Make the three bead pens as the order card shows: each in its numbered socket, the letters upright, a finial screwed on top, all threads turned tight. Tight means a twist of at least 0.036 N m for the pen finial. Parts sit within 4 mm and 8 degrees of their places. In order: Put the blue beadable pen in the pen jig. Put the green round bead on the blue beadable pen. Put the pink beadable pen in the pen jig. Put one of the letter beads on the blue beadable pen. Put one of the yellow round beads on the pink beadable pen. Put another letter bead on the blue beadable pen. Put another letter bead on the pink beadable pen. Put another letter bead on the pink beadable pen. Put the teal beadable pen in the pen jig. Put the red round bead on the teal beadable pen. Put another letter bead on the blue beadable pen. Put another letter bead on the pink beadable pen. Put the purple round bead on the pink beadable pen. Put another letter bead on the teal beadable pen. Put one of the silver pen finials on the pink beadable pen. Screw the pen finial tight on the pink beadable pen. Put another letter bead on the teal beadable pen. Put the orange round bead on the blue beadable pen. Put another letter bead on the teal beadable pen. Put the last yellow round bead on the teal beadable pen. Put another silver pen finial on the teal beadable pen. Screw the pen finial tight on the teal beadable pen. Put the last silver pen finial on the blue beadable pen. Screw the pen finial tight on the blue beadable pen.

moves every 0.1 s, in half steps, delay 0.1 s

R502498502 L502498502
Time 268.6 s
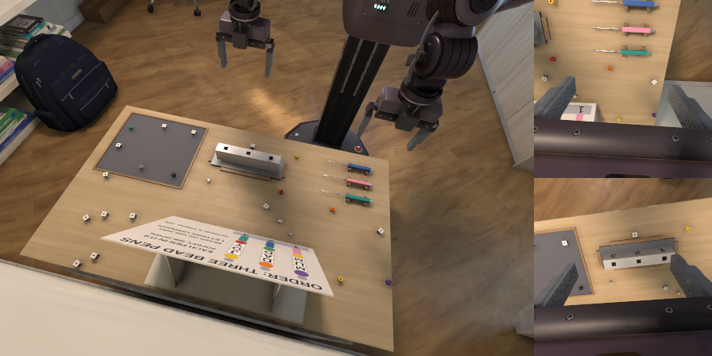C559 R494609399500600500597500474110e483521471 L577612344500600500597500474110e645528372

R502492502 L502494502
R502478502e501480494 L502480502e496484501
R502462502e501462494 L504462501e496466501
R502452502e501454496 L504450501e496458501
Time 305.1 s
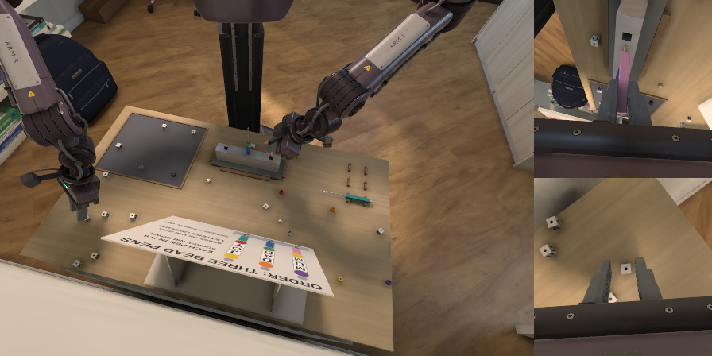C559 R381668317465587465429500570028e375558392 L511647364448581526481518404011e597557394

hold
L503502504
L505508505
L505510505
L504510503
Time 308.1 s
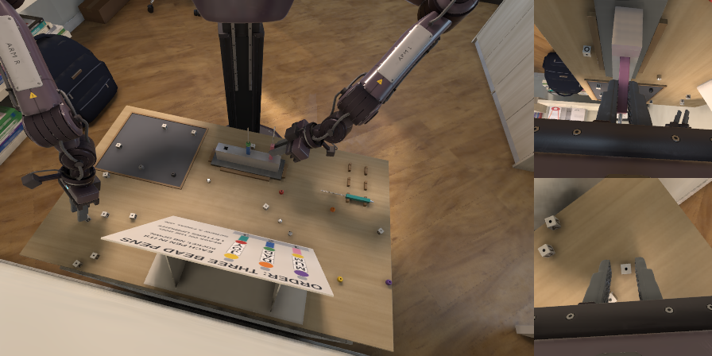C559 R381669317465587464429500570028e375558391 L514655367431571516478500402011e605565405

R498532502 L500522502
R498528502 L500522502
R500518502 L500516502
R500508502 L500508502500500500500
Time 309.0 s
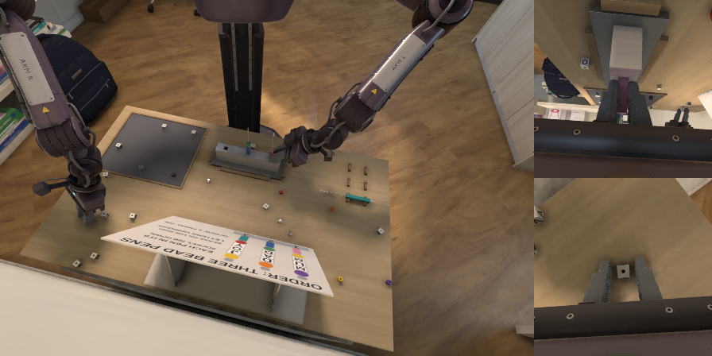C559 R380677317465587465429500570028e378562389 L514662367431571516478500402011e603568403

hold
L502500502
L502500502
hold
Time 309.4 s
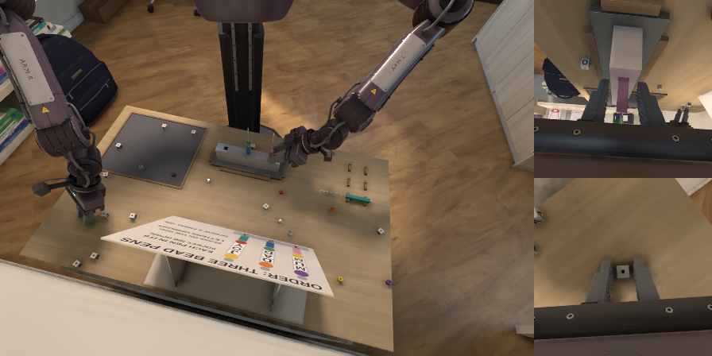C559 R380678317465587465429500570017e378562389 L514662367431571516478500402032e603567403

hold
hold
R503488504 L510494501500500500496
R504478503500498500500 L520486497
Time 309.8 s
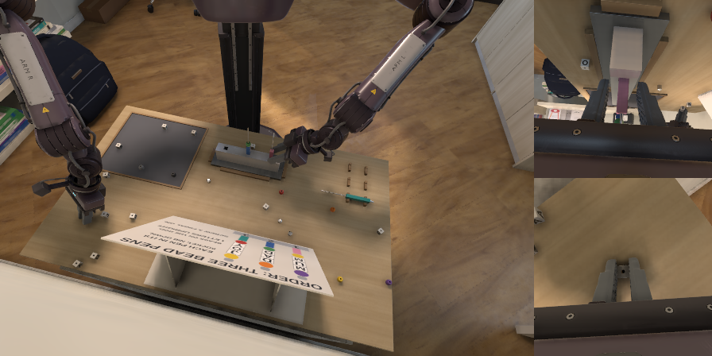C559 R380678317465587465429500570013e378562389 L514662367431571516478500402032e603567403

R515464508500492500500 L530482498497504496500
R532456514500482500500 L538480499495510491500
R554452523498472500500 L539482503489518481500
R573454533500462500500 L535490507486526470500
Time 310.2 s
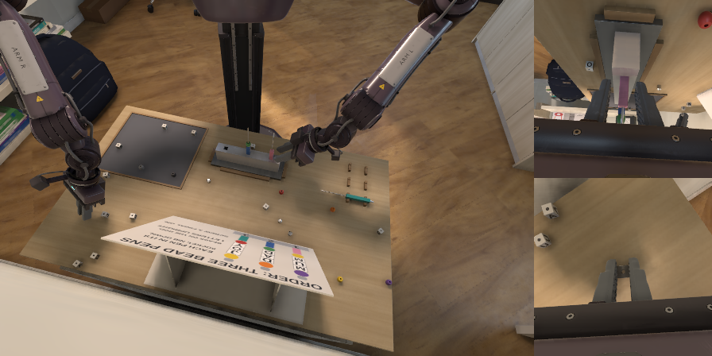C559 R384671319468587462424500565013e374559393 L520659366434574517475499403028e605563404

R588458539500454500500 L528498512481532462500
R594462540500450500500e485480524 L524504513478536456500
R596462542500448500500 L522506513476538455500
R599462543500448498500 L522504511474540457500
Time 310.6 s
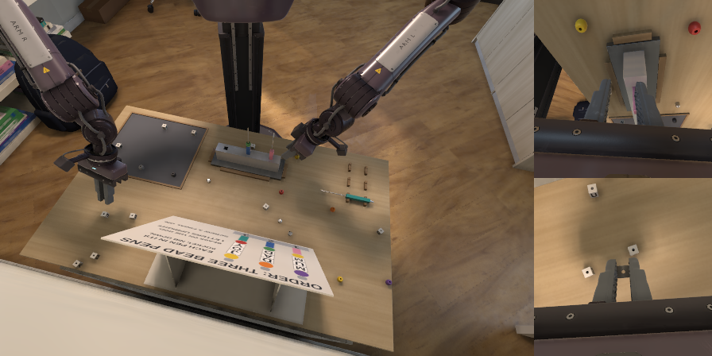C559 R402661327482587454407500536013e369554400 L526658368461590518452496412028e602556398

R599464545500448498500 L522502511470538460500e458468459
R601462545500448500500e497494508 L519500510465538462500
R599464545500448500500 L519498508461538467500
R601462543500448498500 L517498506460538471500
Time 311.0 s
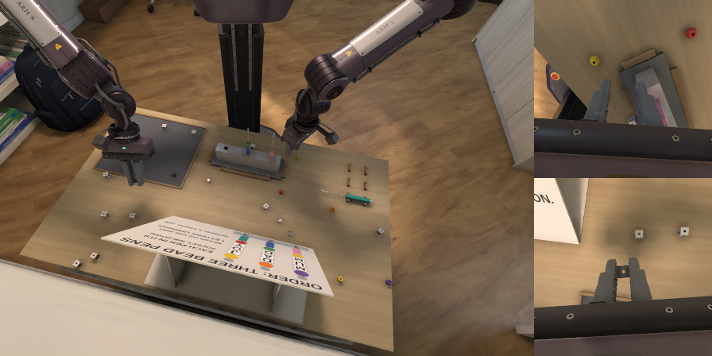C559 R424653336501587450400500497013e366552405 L531659370494600502428497431028e593549390

R599464547500448500500 L515500506458538473500
R599462547500448500500 L515498504458536475500e476516483
R599464547500448500500 L516504512463532479500e490542497
R599464549500448500500 L519514520469526482500e505562509
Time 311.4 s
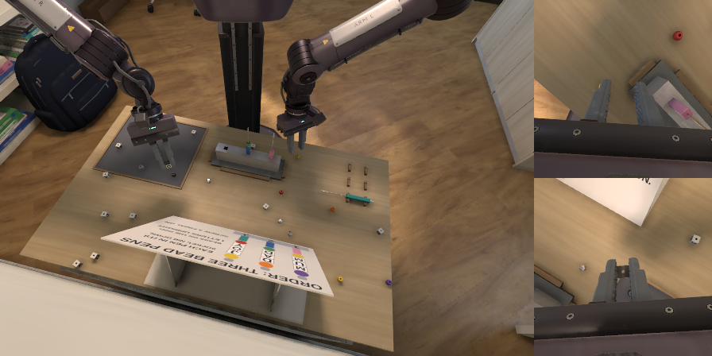C559 R446645346521587454409500458013e367551404 L534658371511595470410496456028e587548386

R599462549500450500500 L519528524478518487500e514562514
R597462550502448500500 L517536524487510494500e517548522
R595464550502448500500 L512532517494504497500e517532518
R595464550500448500500 L507524509e512520513
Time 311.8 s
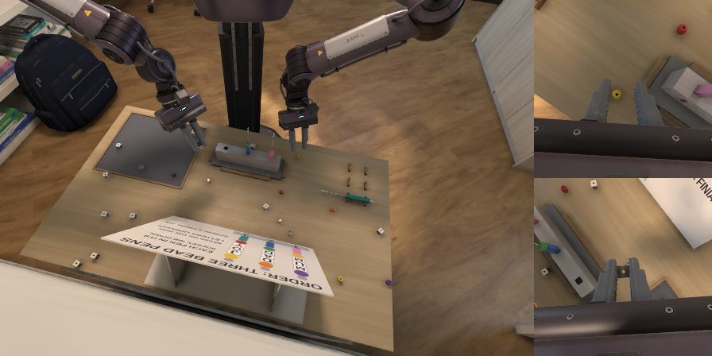C559 R467637357537587466433500426013e372549394 L538664375515587453405500470028e590561389

R591468550500450500500e556480434 L503514506e510512511
R585472547500454500500e560480438 Le510508511
R568482539500464500500e554486450
R550492528502474498500
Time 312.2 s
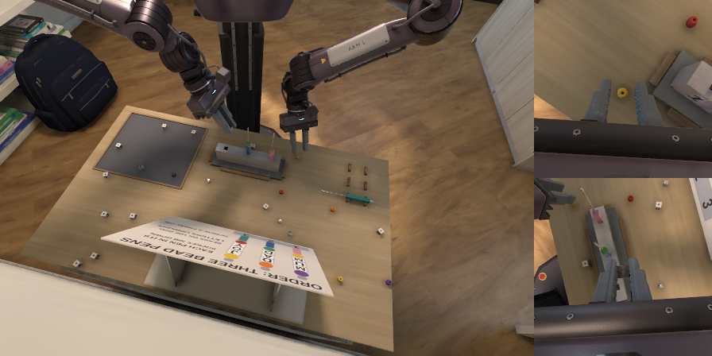C559 R487631367546587483465500406013e384545380 L539668376515587452404500470028e592565391

R528502516502484498500
R511506507
R501504504500498500500
R498502502 L498500502
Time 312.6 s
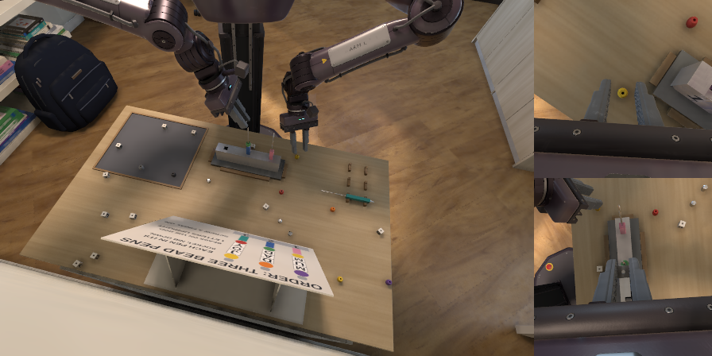C559 R495630371549587490478501402013e390545375 L539667376515587452404500470028e593565392

R500500502
hold
hold
hold
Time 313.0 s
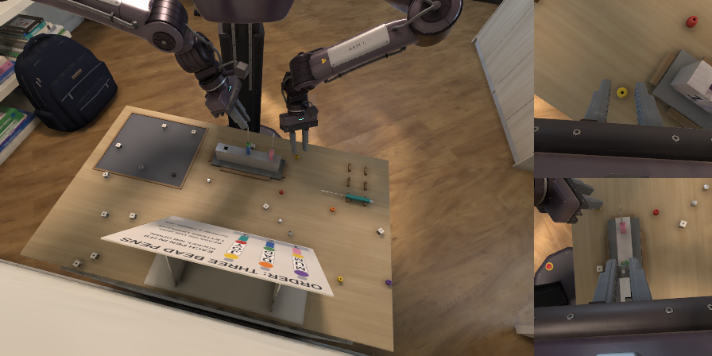C559 R495631371549587490479501402013e390545375 L539668376515587452405500470028e592565392

hold
hold
R498500502 L498498500
R498502502
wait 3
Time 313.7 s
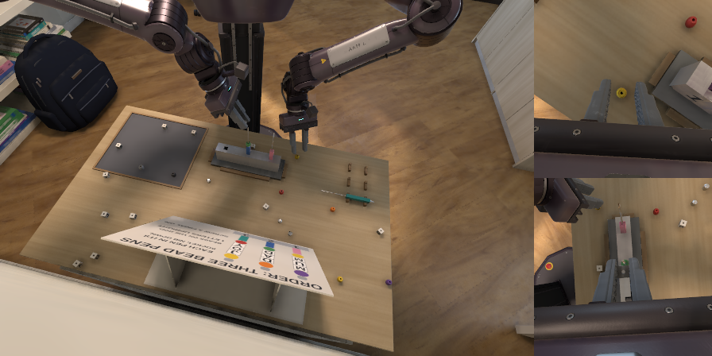C559 R495631371549587490478501402013e390545375 L538668376515587452405500470028e592565392

hold
R504498501
R506498501498500500500
R510500499
R510502499
R510502501
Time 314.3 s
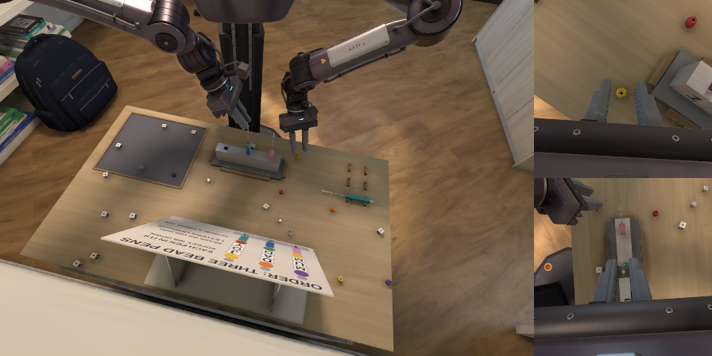C559 R496631371549587489479500402013e392545374 L538668376515587452405500470028e592565392

R508502501
R504504501
R502506502
R500506502
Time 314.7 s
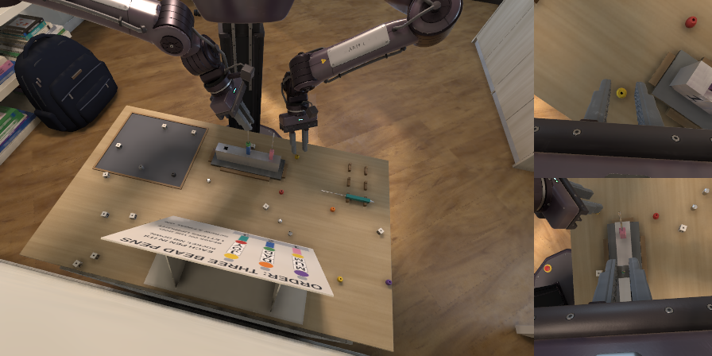C559 R498632370549587489479500402013e394546373 L538668376515587452405500470028e592565392

R500504502
R500502502
hold
hold
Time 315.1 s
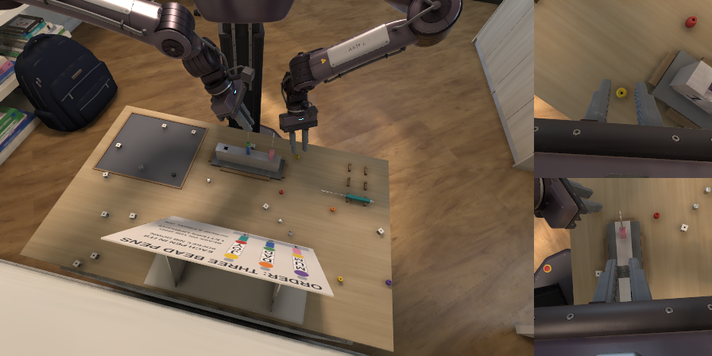C559 R498633371549587489479500402013e394547373 L538668376515587452405500470028e592565392

R498506502 L500504502
R498514502 L500512502
R500526500 L498522502
R500536500 L498530502e496510501
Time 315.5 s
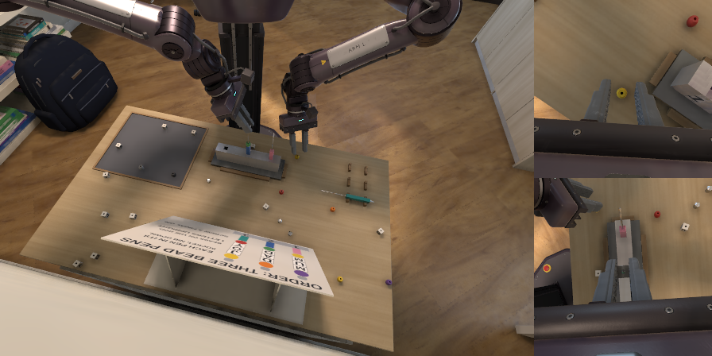C559 R498635371549587489478500402013e394548373 L539669376515587452405500470028e592565391

R500546502 L500532500e501514506
R501548504 L500528502e498510502
R501538504 L498520502e498510502
R498526502 L498510502e503506504
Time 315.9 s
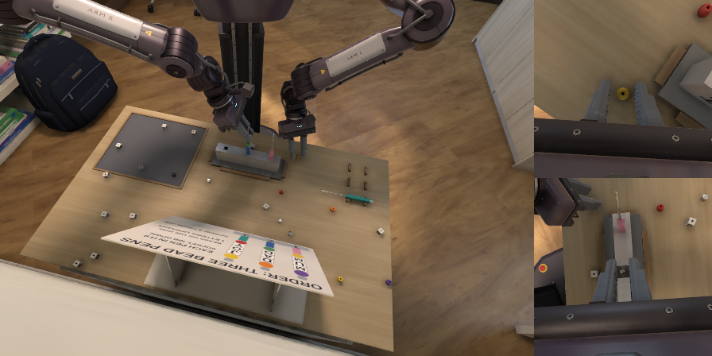C559 R498645370549587489479500402013e395553372 L539676376515587452405500470028e591568392

R498514500
hold
hold
R500500502500500500515 L500498500500500500472
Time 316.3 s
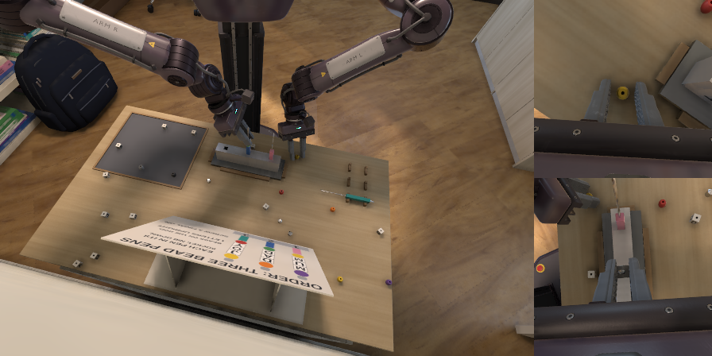C559 R498649370549587489479500402013e396555372 L538677376515587452405500470028e591569393

L500500502
hold
hold
hold
hold
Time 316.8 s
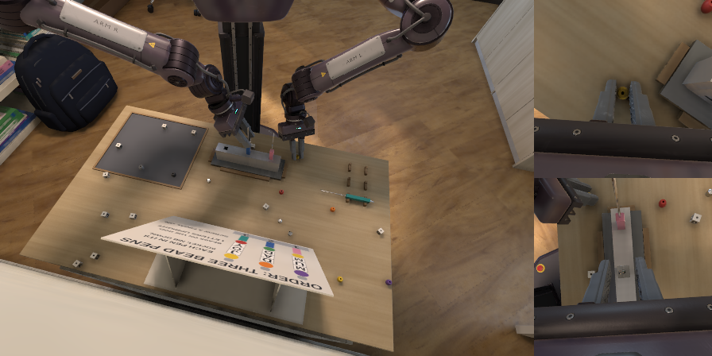C559 R498649370549587489479500402028e396555372 L538678376515587452405500470014e591569393

hold
hold
R493494505 L500490500
R480488505 L498478500500502500500
R464482499500504500500 L494462499500510500500
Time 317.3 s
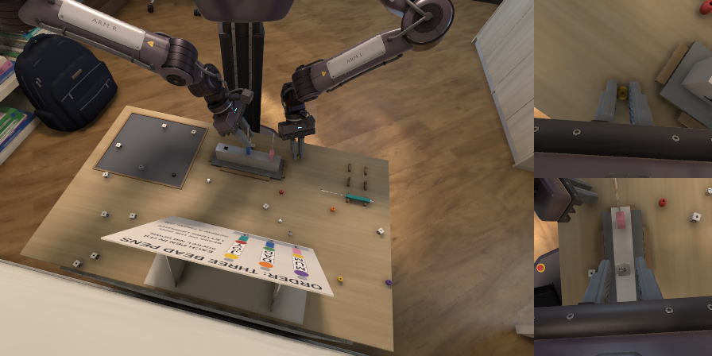C559 R497648371549587489479500402028e395555372 L538676376515587452404500470014e592569393

R446482491500510500500 L490450497500520500500e523462505
R432488475500520500500 L483442492500532500500e532448512
R422496458500530500500 L476438489500546500500e537436519
R417504440500538500500 L470438488500554500500e544440530
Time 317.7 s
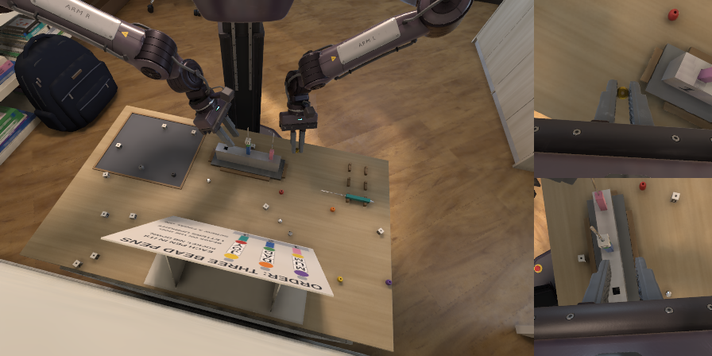C559 R484645366547587484467500405028e385552380 L535665375505587451401500490014e597562395

R416514428500544500500 L468440486500560500500e551456550
R415516424498546500500 L468442486500562502500e553470562
R414516427498544500500 L468442488500562502500e549486564
R414514427500546500500 L468440488498562500500e538498560
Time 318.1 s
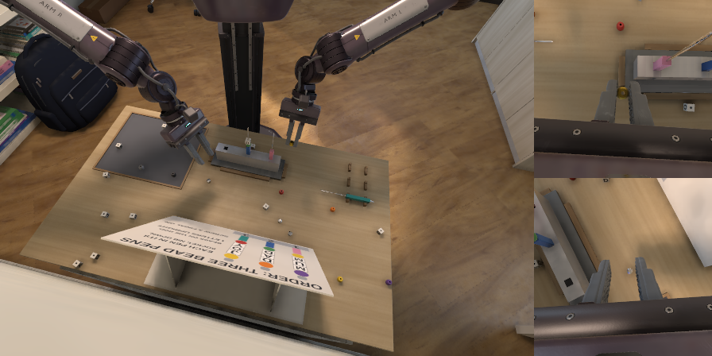C559 R465648351540587469438500421028e374552391 L528652371483587454406500534014e607551404

R414516427500546500500 L468442490498562500500e524496543
R414516427500546500500 L470444490500562500500e511484521
R414516427500546500500 L470444490500562500500
R414514427498546502500 L473446492500560500500
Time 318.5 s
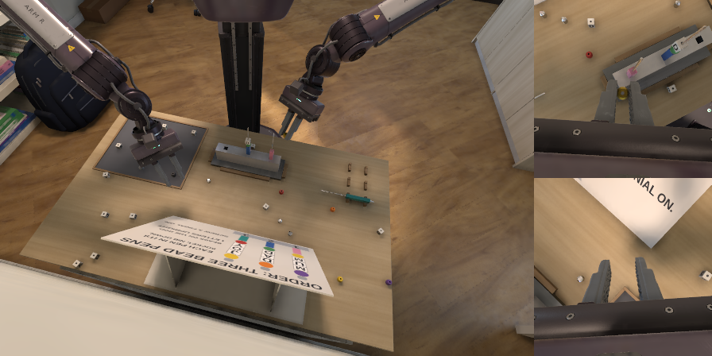C559 R446652334527587458415501447028e371552397 L522639369464587466432501574014e613549414

R412514429498544502500 L475454495502556500500
R412514429500544500500 L481468496502544500500
R412514431500546500500e515500476 L486482498500532500500
R414514431500546502500 L492496501500518500500
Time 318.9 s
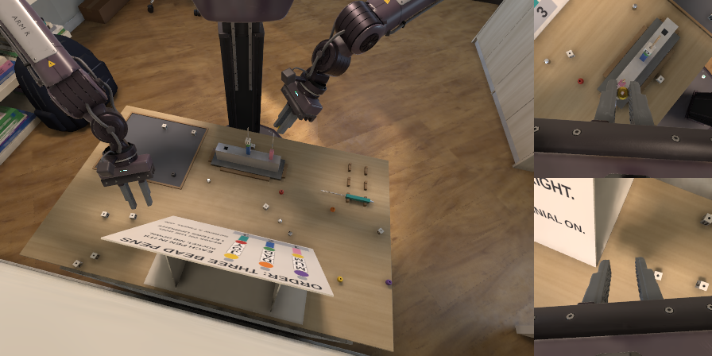C559 R426656317511587451402501479028e372553396 L517630367454587482465500593014e612544411

R414514431498546502500 L498504500500508500500
R414514433498544500500
R414512433500544500500
R415514435500544500500
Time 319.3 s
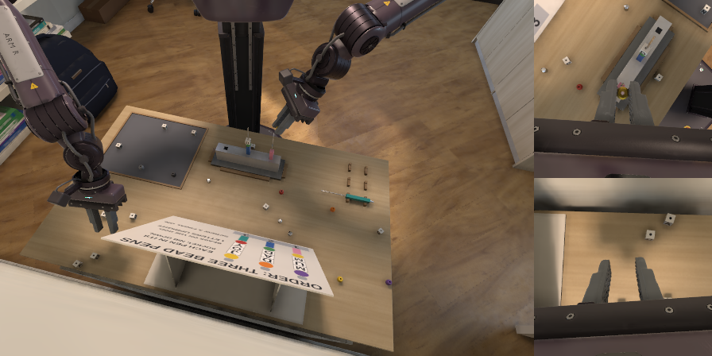C559 R407659301493587451401500514028e376555389 L516631367453587485471500596014e611543410

R419516438500542502500 L502500502
R433520448500536502500
R453524462498528500500
R471522480498516500500
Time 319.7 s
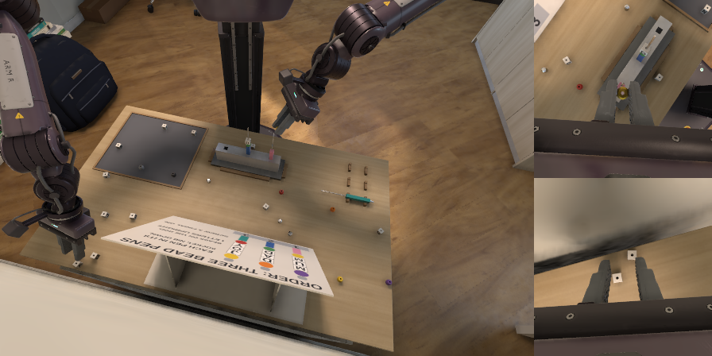C559 R390664288479587455410500543028e385560381 L516631367453587485470500596014e611543410

R487516492498506502500
R496510499500502502500
hold
hold
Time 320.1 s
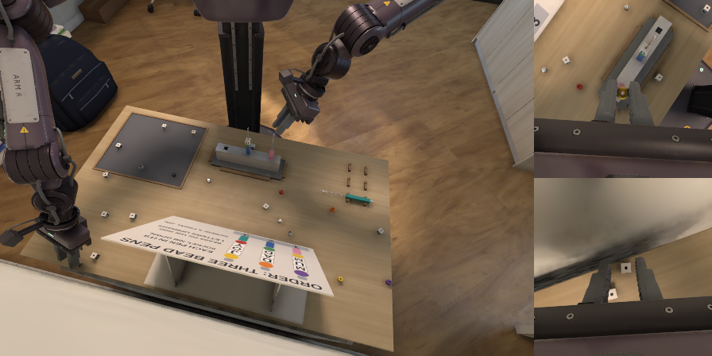C559 R387668286476587456412500548028e390564378 L516631367453587485470500596014e611543410

R501498504 L500500502
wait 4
R502496502
L503500504
hold
L502498502
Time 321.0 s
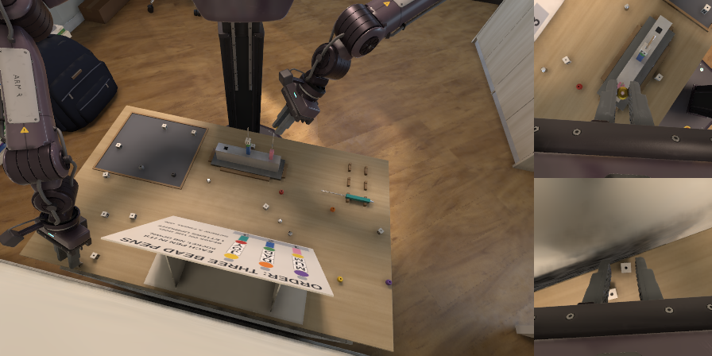C559 R387668286476587456412500547028e390564378 L516631367453587485470500596014e611543410

L502498502
hold
L500500502
L498500500
L494500501
L492500499
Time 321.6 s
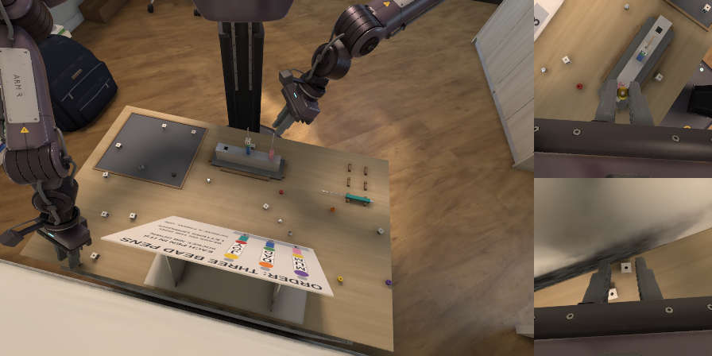C559 R387668286476587456412500547028e390564378 L516631367453587485470500596014e611543410

L492500499
L492500499500500502500
L492504499
L496506501
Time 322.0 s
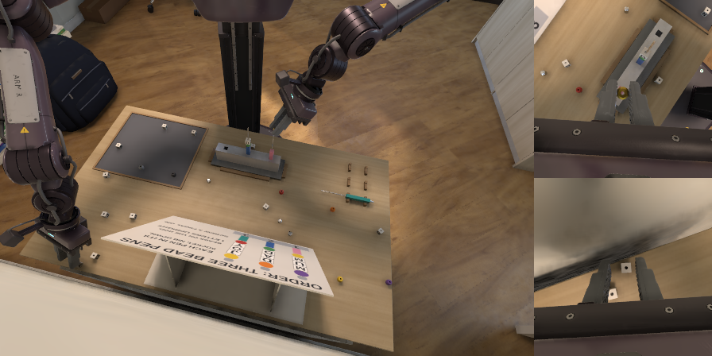C559 R387668286476587456412500547028e390564378 L514632366452587485470500596014e609544408

L498506502
L500506502
L502504502
hold
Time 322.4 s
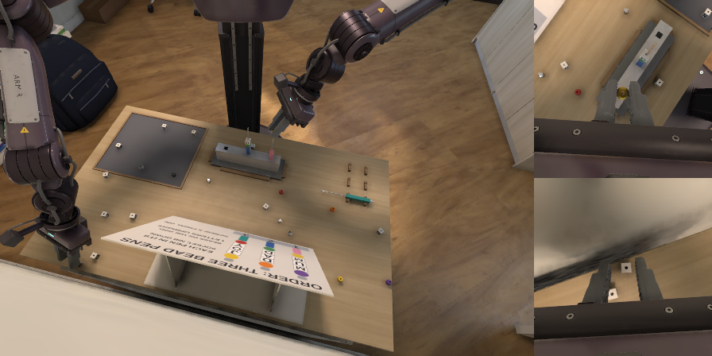C559 R387668286476587456412500547028e390564378 L513633366452587486470500596014e609545407

hold
hold
R500504502 L500506502
R498510502 L500514502
R498520500 L500526502
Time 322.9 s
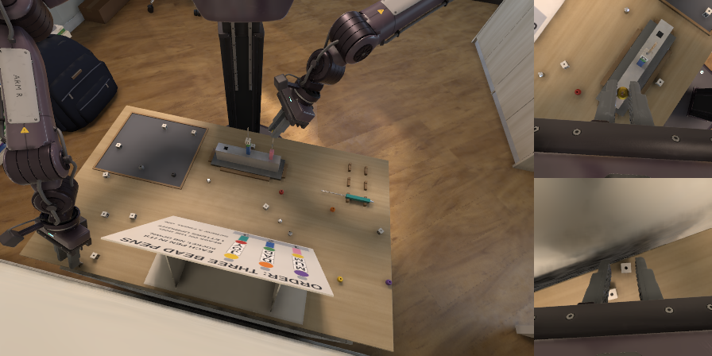C559 R387668286476587456412500547028e390564377 L513634366452587486470500596014e609545406

R498528498 L502538502e492514487
R496530501 L503548504e492518489
R498528502 L500552502498500500500e488522485
R498518502498502500500 L500548502e490524487
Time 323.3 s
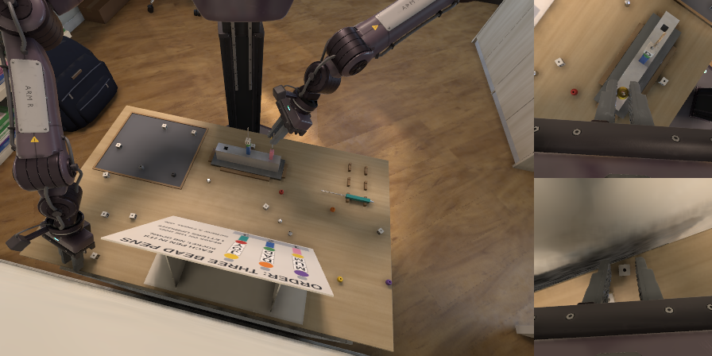C559 R386674285476587456412500547028e394568376 L513642366452587486471499596014e607548404

R500508502498502500472 L502540502
R500500502500500500500 L503528504
R502498502 L500516502500500500515
L500508502
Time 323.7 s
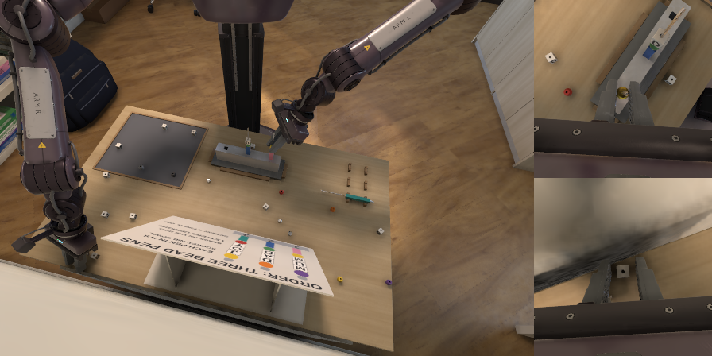C559 R386677285476587456412500548028e395571376 L513651366452587485471500596014e606553403

hold
L502500502
hold
hold
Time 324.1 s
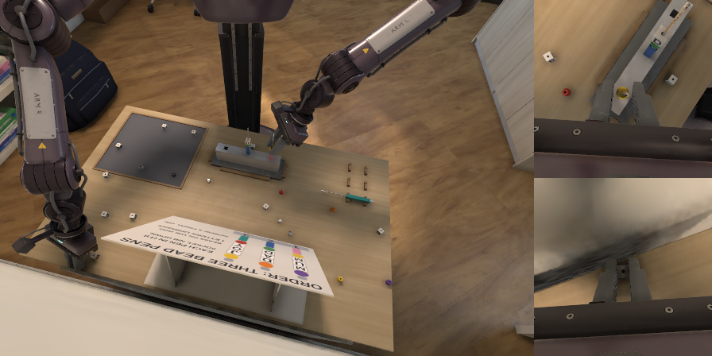C559 R386678285476587456412500548013e396571376 L513653366452587485471500596028e605553402

hold
hold
R503488504e504490497 L509494505
R505476505 L519488506
R514462514 L535482503500494500500
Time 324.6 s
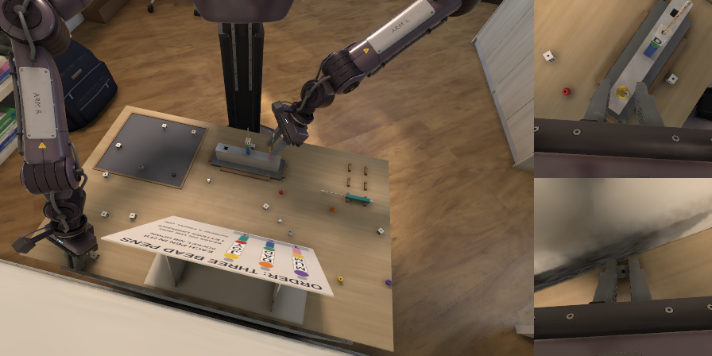C559 R386677285476587456412500548013e395570376 L514652366452587485471500596029e606553403

R528454527 L550482499500486500500
R545452538 L564488483500474500500
R563454550 L574496464500462500500
R575460561 L580504447500452500500
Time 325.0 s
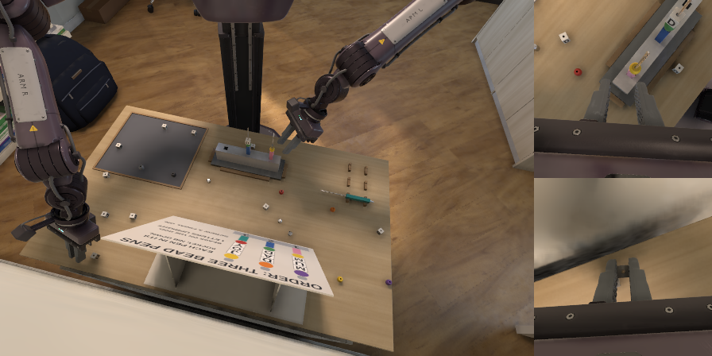C559 R392668290476587456412500548013e388563379 L524649365454587480460500592029e612551412

R579464566 L583512439500444500500
R581466566 L582516435498440500500
R584468568e500488498 L582516433498440500500e500504498
R584468568500498500500e507488491 L584516434500440500500
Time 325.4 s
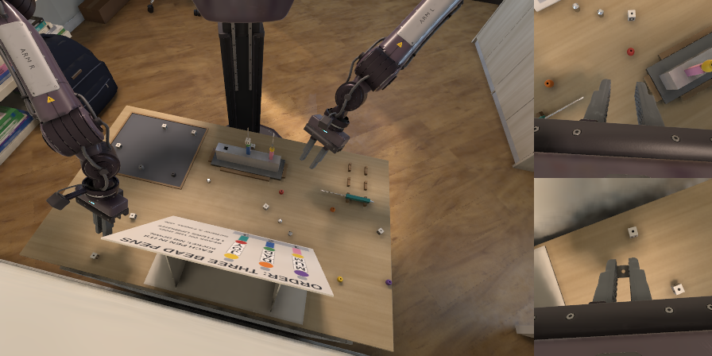C559 R409660304476586456412500548013e382559383 L542651351466587463427500568029e616552419

R583466566500492500500 L584516434500438498500
R581468564502480500500 L584516436500438498500
R581470562502468500500 L583516439500440500500
R581470560500454500500 L583514439498440500500
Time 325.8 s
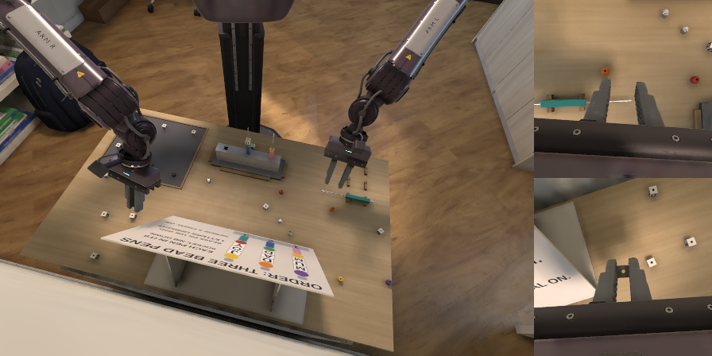C559 R427652318480587454409500541013e382556383 L561655337486587452404500527029e614554417

R583468560500444500500 L585514440500440498500
R581470560500438500500 L585514440500440498500
R581470562500436500500e488484516 L581516443500440498500
R581470562500436500500 L578518447500444498500
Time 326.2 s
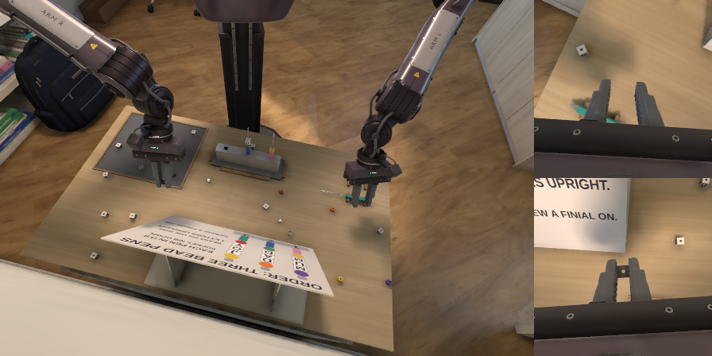C559 R445646331499586450400500501013e379554386 L580659323509587451402500481029e610557410

R581470562502436498500 L570520452500450500500
R581470564502436498500 L554524465500460500500
R581468566500438500500 L533524477500474498500
R581470566500438500500 L517518490500486498500
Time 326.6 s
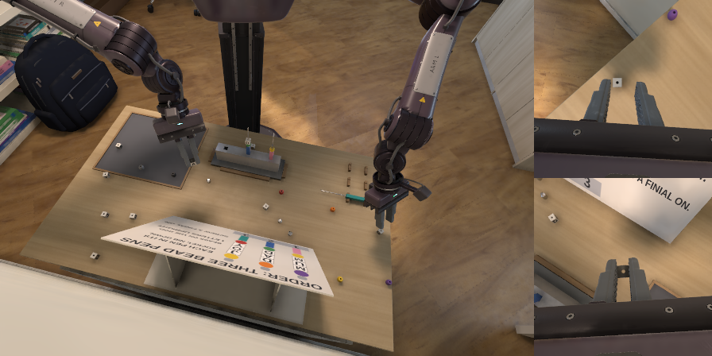C559 R463639345523587456411500454013e377552388 L595664312526587458416500446029e602563400

R579470566500436500500e519486475 L506512499
R579468566500436498500e524480471 L502506500
R575470567502438498500e530484466
R566478560502444500500e536492465 Le495498495
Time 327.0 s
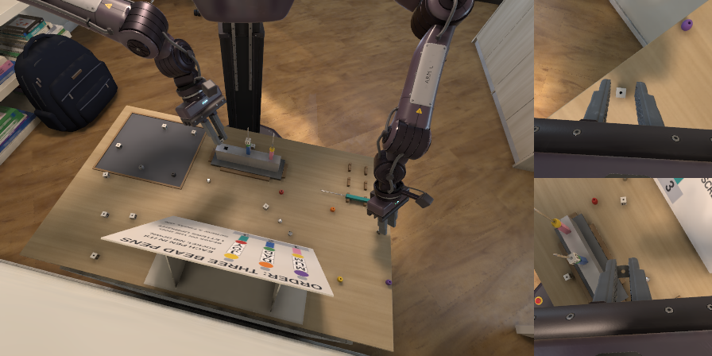C559 R481632359541586471443499418013e381549384 L598668310530587460419500441029e599565398

R555488549500454500500
R539498535500468500500
R521508523500482500500
R510506511500492500500
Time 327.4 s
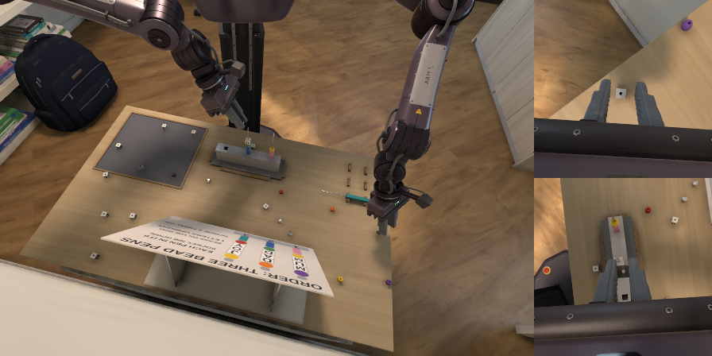C559 R494630370548587487475500403013e388548377 L598668310530587460419500441029e599565398

hold
R498500502
hold
hold
hold
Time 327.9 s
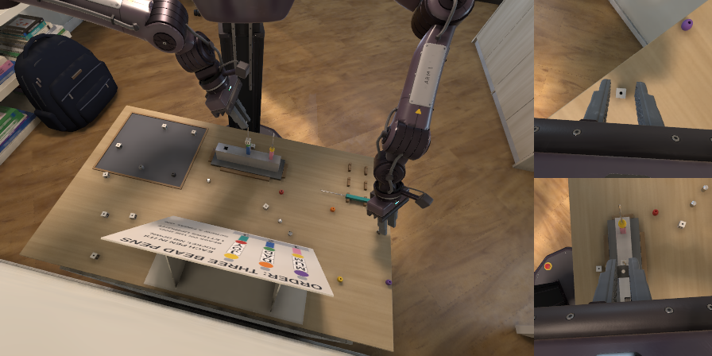C559 R495631371549587489479500402013e390548376 L598668310530587460419500441029e599565398

hold
hold
R496500501 L496496503
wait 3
R500500502
R502500502
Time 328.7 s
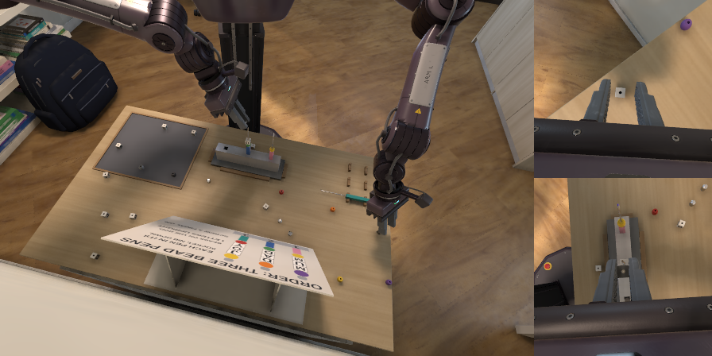C559 R494631371549587489478500402013e389548376 L597668310530587460419500441029e599565398

R506500501
R508500501
R510500499500500498500
R510502499
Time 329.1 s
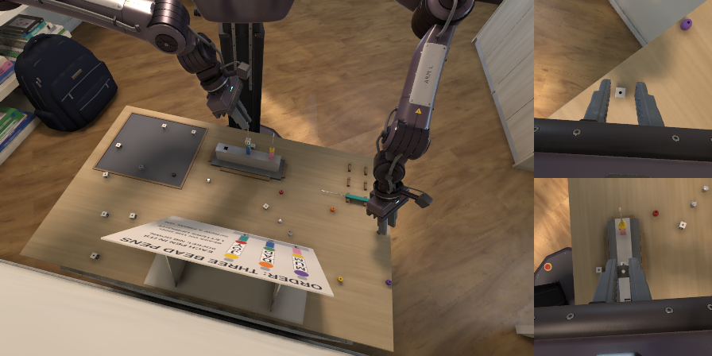C559 R496631371548587489479500402013e391549375 L597668310530587460419500441029e599565398

R506504501
R502506502
R500506502
R500506502
